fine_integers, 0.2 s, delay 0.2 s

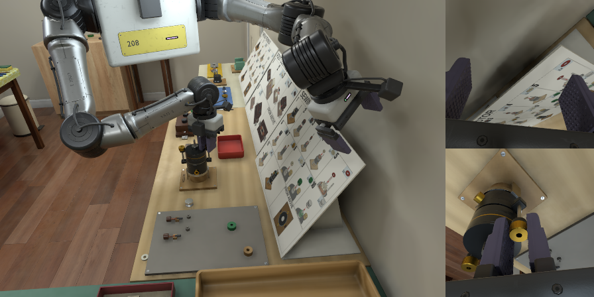R 327 69 933, 0 -1 -100, 79 61 0, 18. L 702 253 1131, 11 60 -79, 21 -79 -57, 94. Base. Camera 1088 -167 1415, -79 30 -53, 38 92 -5
32662,6879,93292,13768,28196,-74,1775,70216,25264,113117,-24864,-2235,-2322,9400,0,0,0

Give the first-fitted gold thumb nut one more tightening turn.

32523,7152,93089,13865,28233,74,3272,70163,25354,113115,-24852,-2229,-2311,9400,-15,10,-2
